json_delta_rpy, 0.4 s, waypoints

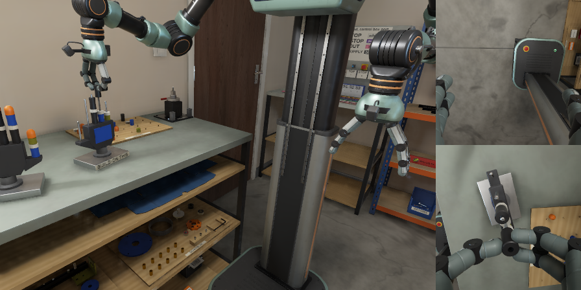R 443 -436 1078, -1 -10 -100, 6 -99 10, 8, tips 0 -14 129, 12 11 130, -12 11 131. L 150 261 997, 0 0 -100, 0 -100 0, 126, tips 0 75 145, 12 -74 147, -12 -74 147. Base. Camera 796 380 1226, -70 -62 -36, -68 73 4

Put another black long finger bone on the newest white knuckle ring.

{"right": {"position": {"x": 0.0, "y": 0.2, "z": -3.1}, "rotation": {"roll": 0.0, "pitch": -0.8, "yaw": 0.1}, "grip": 0.00, "thumb": {"thumb_x": 0.0, "thumb_y": 6.1, "thumb_z": -3.1}, "index": {"index_x": 0.0, "index_y": -5.8, "index_z": -3.0}, "middle": {"middle_x": 0.0, "middle_y": -6.7, "middle_z": -3.3}}, "left": {"position": {"x": 0.2, "y": 0.4, "z": 0.6}, "rotation": {"roll": -0.2, "pitch": 0.0, "yaw": 0.0}}, "base": {"forward": 0.4, "left": 0.0, "turn_left": 0.0}}
